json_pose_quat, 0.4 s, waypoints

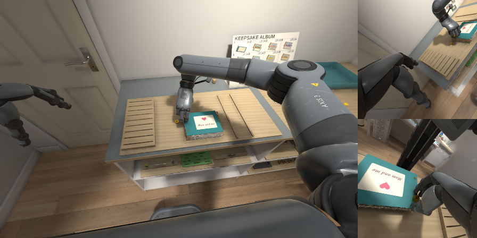R 530 -102 74, 1 1 -100, -92 39 -1, 28, tips 17 24 123, 26 69 124, 6 69 125, -13 40 66. L 372 294 307, 0 1 -100, -94 34 0, 96, tips 17 13 122, 29 -106 123, 6 -107 125, -18 -107 121. Base. Head -8 52. Camera 125 -10 574, 61 -9 -79, -14 -99 0
{"right": {"position": [0.530, -0.102, 0.074], "rotation": [0.008, -0.552, 0.833, 0.000], "gripper": 0.028, "thumb": [0.017, 0.024, 0.123], "index": [0.026, 0.069, 0.124], "middle": [0.006, 0.069, 0.125], "ring": [-0.013, 0.040, 0.066]}, "left": {"position": [0.372, 0.294, 0.307], "rotation": [0.002, -0.573, 0.820, 0.003], "gripper": 0.096, "thumb": [0.017, 0.013, 0.122], "index": [0.029, -0.106, 0.123], "middle": [0.006, -0.107, 0.125], "ring": [-0.018, -0.107, 0.121]}, "base": [0.000, 0.000, 0.000], "head": [-0.139, 0.906]}

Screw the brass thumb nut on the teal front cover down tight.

{"right": {"position": [0.530, -0.101, 0.076], "rotation": [0.001, -0.710, 0.704, -0.006], "gripper": 0.029, "index": [0.026, 0.068, 0.125]}}
